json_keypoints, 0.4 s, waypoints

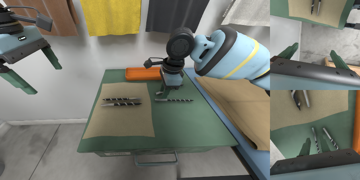R 521 -129 857, 1 0 -100, 100 -1 1, 31. L 470 278 985, 2 -1 -100, -100 0 -2, 110. Base. Head 0 45. Camera 242 0 1153, 71 0 -71, 0 -100 0
{"right": {"points": [519.3, -129.1, 977.1, 495.1, -129.2, 856.9, 546.1, -129.7, 857.4]}, "left": {"points": [468.3, 278.6, 1105.4, 405.1, 278.2, 984.4, 535.1, 277.7, 986.4]}, "base": [0.0, 0.0, 0.000], "head": [-0.002, 0.785]}

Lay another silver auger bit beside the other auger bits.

{"right": {"points": [516.7, -187.0, 972.1, 490.5, -186.3, 851.9, 544.5, -187.7, 852.2]}, "left": {"points": [468.4, 278.5, 1105.2, 405.2, 278.2, 984.3, 535.2, 277.6, 986.2]}, "head": [-0.003, 0.783]}
